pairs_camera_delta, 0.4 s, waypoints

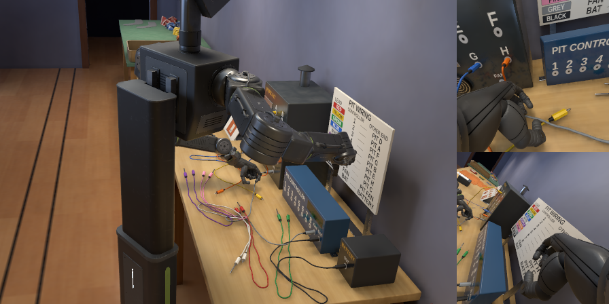R 325 51 1478, 7 73 68, 37 -66 66, 13, tips 14 21 91, 14 58 92, 6 37 62, -8 34 56, -18 33 50. L 99 130 2004, 21 98 -2, -86 18 -49, 13, tips 14 -21 90, 14 -57 92, 5 -36 62, -8 -34 55, -18 -33 50. Base. Camera 994, 5 -91 -42

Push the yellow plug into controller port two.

R: position x=+0 y=+0 z=+0 grip=+1 thumb thumb_x=+0 thumb_y=+0 thumb_z=+0 index index_x=+0 index_y=-1 index_z=+0 middle middle_x=+0 middle_y=+0 middle_z=+0 little little_x=+0 little_y=+0 little_z=+0 | L: position x=+23 y=+29 z=-23 rotation rx=+3.0 ry=-2.7 rz=+1.3 grip=-1 thumb thumb_x=+0 thumb_y=+0 thumb_z=+0 index index_x=+0 index_y=+0 index_z=+0 middle middle_x=+0 middle_y=+0 middle_z=+0 ring ring_x=+0 ring_y=+0 ring_z=+0 little little_x=+0 little_y=+0 little_z=+0 | base forward=+0 left=+0 turn_left=+0.0
